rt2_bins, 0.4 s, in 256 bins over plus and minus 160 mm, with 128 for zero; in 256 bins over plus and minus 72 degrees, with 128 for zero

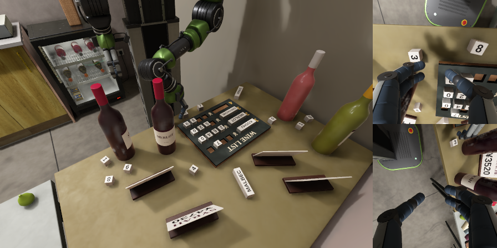R 110 -221 1046, 33 -1 -95, 95 0 33, 37, tips 0 -28 146, 12 26 146, -12 26 146. L 288 -48 882, 15 -5 -99, -15 99 -7, 36, tips 0 27 145, 12 -26 146, -12 -26 146. Base. Camera 794 -213 1389, -64 28 -72, 40 92 -1

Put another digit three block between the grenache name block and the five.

0 129 127 128 128 128 128 179 128 128 128 128 128 128 128 128 128 130 100 117 134 129 139 182 128 128 128 128 128 128 128 128 128 128 128 128
